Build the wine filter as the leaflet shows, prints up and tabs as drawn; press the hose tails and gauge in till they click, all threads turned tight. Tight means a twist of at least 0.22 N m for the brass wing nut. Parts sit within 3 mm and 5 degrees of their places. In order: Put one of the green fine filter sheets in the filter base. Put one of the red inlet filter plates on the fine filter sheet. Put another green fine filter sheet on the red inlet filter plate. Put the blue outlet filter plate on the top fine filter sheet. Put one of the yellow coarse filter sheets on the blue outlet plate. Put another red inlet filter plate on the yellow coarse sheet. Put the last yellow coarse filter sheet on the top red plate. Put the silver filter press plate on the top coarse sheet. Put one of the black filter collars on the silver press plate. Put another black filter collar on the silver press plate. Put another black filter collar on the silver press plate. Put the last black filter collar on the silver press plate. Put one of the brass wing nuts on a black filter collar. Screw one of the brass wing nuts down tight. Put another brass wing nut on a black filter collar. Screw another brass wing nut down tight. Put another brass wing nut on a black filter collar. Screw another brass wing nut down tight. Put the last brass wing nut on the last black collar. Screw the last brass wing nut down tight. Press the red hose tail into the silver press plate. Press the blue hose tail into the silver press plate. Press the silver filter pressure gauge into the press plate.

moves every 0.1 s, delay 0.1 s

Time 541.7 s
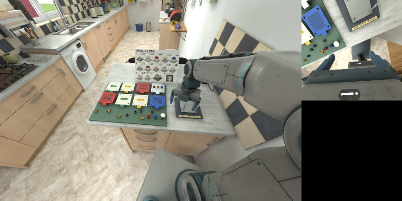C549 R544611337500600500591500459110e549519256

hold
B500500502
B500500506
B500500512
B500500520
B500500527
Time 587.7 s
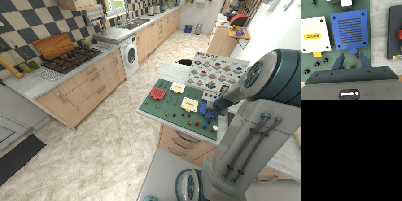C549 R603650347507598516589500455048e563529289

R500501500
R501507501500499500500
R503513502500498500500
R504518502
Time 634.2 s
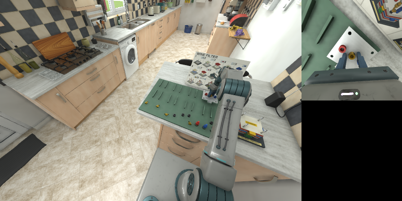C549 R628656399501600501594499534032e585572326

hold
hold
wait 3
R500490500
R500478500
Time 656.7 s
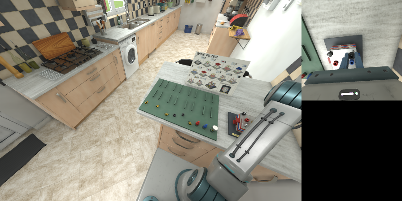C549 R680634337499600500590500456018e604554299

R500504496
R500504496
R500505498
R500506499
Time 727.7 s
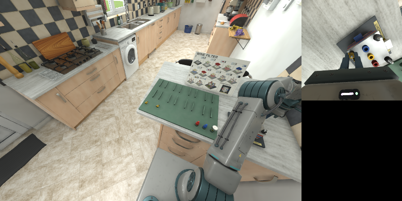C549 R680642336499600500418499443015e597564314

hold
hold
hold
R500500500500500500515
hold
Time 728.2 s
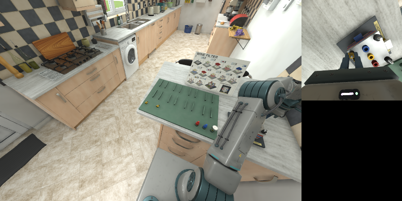C549 R680642336499600500418499443015e597564314

hold
hold
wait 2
R500488500500502500500
R499476501
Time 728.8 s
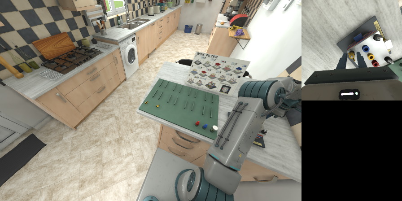C549 R680642336499600500418499443030e597564314

R493470502501499499500
R484474504500496500500
R469483507500492500500
R456491511500489500500
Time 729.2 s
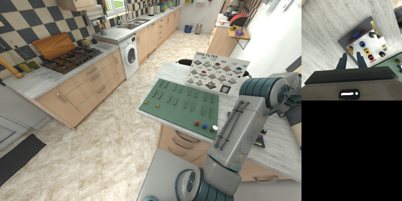C549 R676631337500600500419500441030e591557312

R446499513500487500500
R444503514500487500500
R444507514500487500500e458481498
R444507514499487500500e460483497
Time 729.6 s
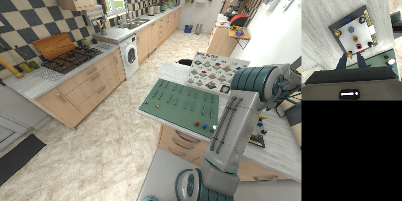C549 R655631342500600501431501428030e574547311

R443507514499486500500e463484494
R443507514500486501500e466484491
R443508513500486501500
R444507513500487500500
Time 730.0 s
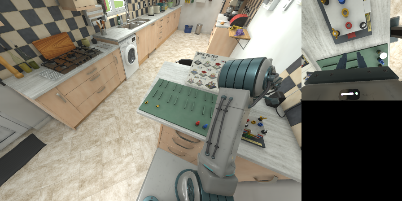C549 R632634347500600500446500416030e559540308

R443507514500487500500
R444507514500487501500
R444507514499486501500
R444507514499486500500
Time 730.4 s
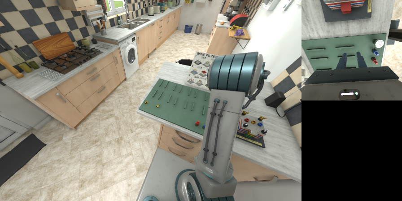C549 R609637353500600500462500407030e549536303

R443507514500486500500
R443508514500487500500
R444508514500487501500
R443508514500487500500e477500496
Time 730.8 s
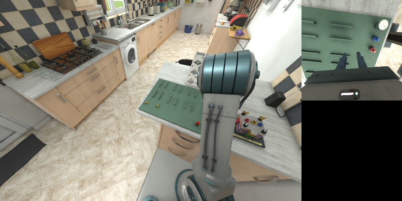C549 R586640359500600500480500402030e540534300

R443507514500486500500e476501497
R443507514500486500500e477503498
R444508514500486501500
R445508514500487501500
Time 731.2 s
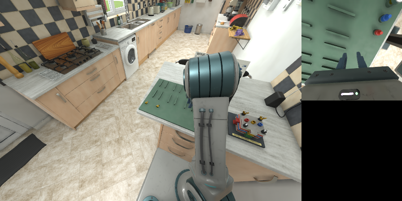C549 R564643364500600500500500400030e531535299

R444507514500487500500
R443507514500487500500
R443507514500486500500
R444507514500486501500
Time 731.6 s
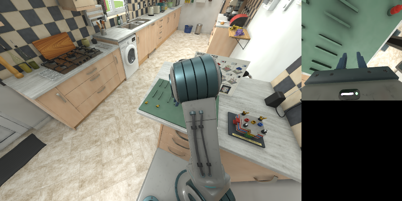C549 R541646370500600500518500402030e522538300

R445507513500487501500
R449507512500488500500
R459506510501490500500e481511504
R471504507501493500500
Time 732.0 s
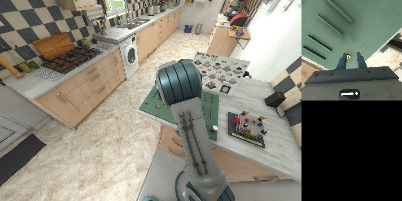C549 R519649375501600499535499406030e515543302

R486502504500496501500
R495500502
hold
hold
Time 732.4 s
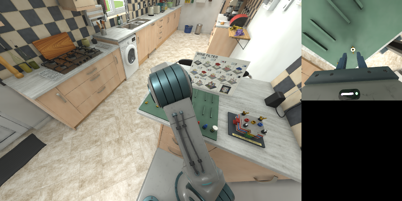C549 R514650376500600500540500408030e513544302

hold
R501509498
R501519497500499500500
R501527496
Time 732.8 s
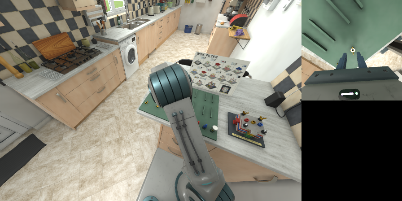C549 R514653376500600500540500408030e513545303

R501527498
R501522499501499500500
R501516499
hold
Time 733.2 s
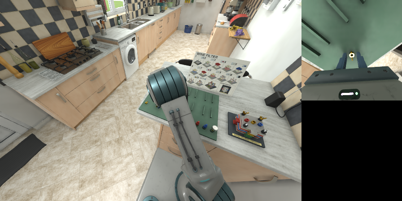C549 R514662375500600500542500409030e512548307

R500502500
hold
R500500500500500500476
hold
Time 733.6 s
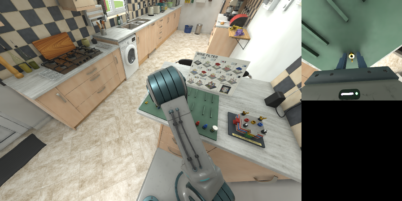C549 R514663375500600500542500409016e512549307

hold
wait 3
R501489500
R502479499
R512473496500497500500
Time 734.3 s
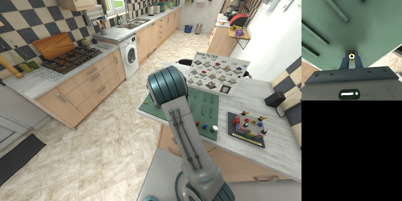C549 R515659375500600500542501409016e513547305

R524475491500494500500
R540480487500492500500
R550486482499490500500
R556490480499489500500
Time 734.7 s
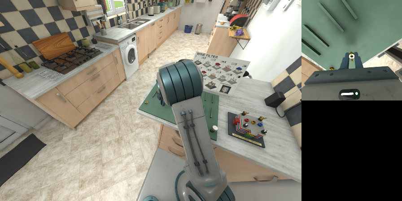C549 R528651370499600500551501414016e521539301

R557491479500488500500
R556491479500489500500e526487490
R556492479500489499500
R556492480499489499500
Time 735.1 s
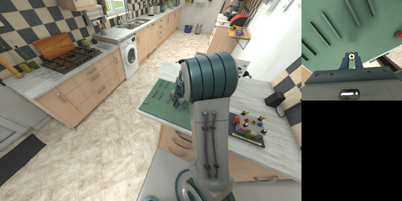C549 R551647362499600500564501423016e533533296

R557492480499488500500
R557491480500488500500
R556492480500489500500
R556492480500489500500
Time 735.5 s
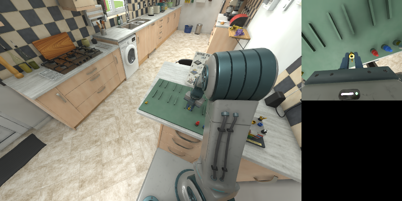C549 R574644354499600500576501435016e544530293

R557492480500489500500
R557491480500489500500
R556491480500489499500
R556492480500488499500
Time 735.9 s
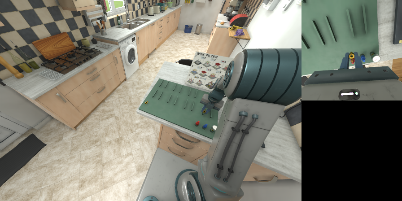C549 R596641346499600500585501447016e555528291

R556492480499488500500e521503501
R557492480499489500500e522504503
R556492480500489500500e524505503
R556492480500489500500
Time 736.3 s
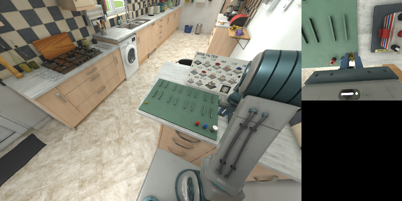C549 R619638338499600500592501462016e564530291

R556492480500488500500
R555492481500489499500
R552493481500490499500
R542494484500492500500
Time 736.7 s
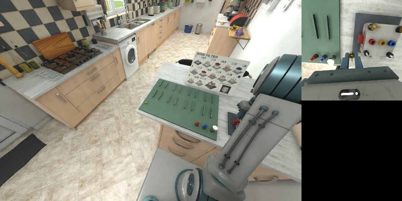C549 R641634330499600500597500476016e575533292

R530496489500494500500
R515498495
hold
R500499500
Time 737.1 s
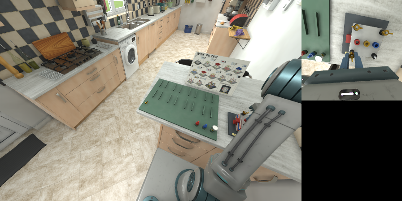C549 R649633327499600500598501481016e580535292

R500499500500499500500
hold
R500500500
hold
R500501500
R499502498
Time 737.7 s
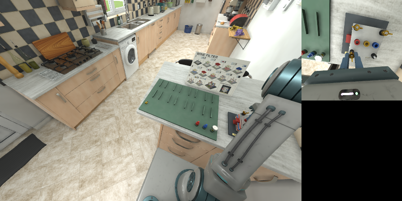C549 R649633327499600500598501482016e580535292

R499503496500501500500
R499504495
R499504495
R499504496500500499500
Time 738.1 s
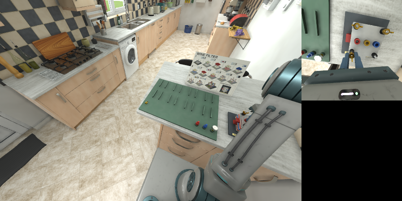C549 R649635326499600499598501481016e580534291

R499504497
R499504497
R500505498
R500506499
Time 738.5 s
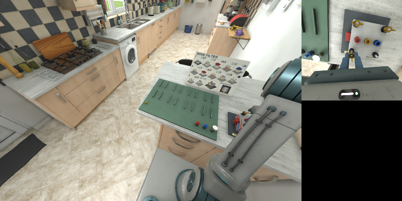C549 R648636325500600500598500481016e580534291

R500506500
R500506500
R500505500
R500506500
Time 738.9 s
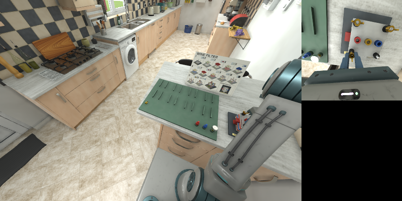C549 R649639325500600500598500481016e581535292

R500504500
hold
R500500500
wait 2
R500500500500520500500
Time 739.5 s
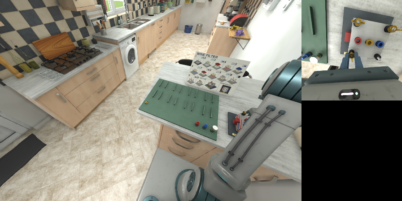C549 R648640325500600500598500481016e581535292

R500500500500539500500e492504511
R500500500500550499500
R500500500500550499500
R500500500500550499500
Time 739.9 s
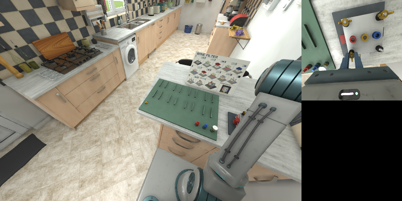C549 R648640325500600500576500435016e578537297

R501500500500547500519
R501500500500531500500
hold
hold
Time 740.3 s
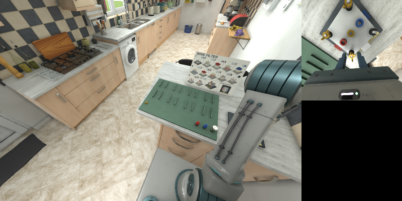C549 R649640325500600500533500406035e576538300

hold
hold
R498497502
R496495503
R491495501500497500500
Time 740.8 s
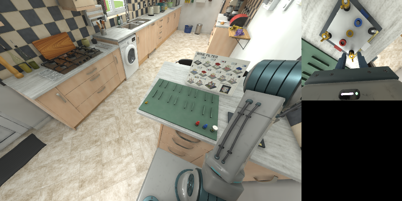C549 R648639325500600500533500406035e575538300

R486498498500494500500
R484500500500492500500
R484500506500492500500
R488501511500492500500
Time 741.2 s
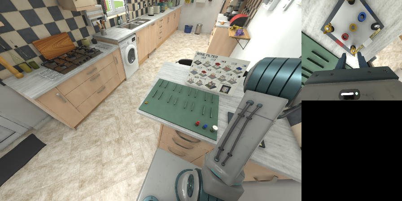C549 R643639326500600500541500409035e572535298

R492500514500492500500e494501505
R497500515500492500500
R503500515500492500500
R510500512500492500500
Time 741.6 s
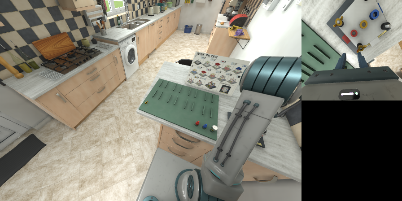C549 R640639331500600500550499414035e572536299

R514500510501492500500
R516500508501492500500
R516501504500491500500
R514501496500491500500
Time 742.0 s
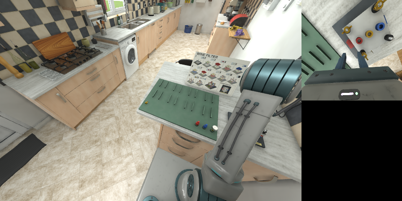C549 R645639334500600500560500420034e576539301

R512500490500492500500
R509500485500492500500
R506500483500492500500
R498500482500492500500
